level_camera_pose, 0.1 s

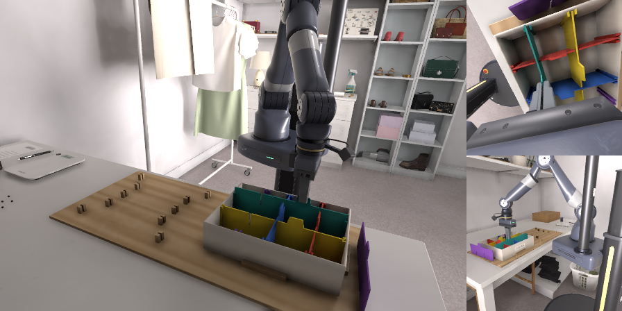R 190 332 595, 1 100 0, -41 0 -91, 2. Base. Camera 452, 1 36 93, 100 -4 0
R548583399501600500459500409002 B500500500

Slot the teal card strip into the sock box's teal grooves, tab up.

R548587399501600500459500409000
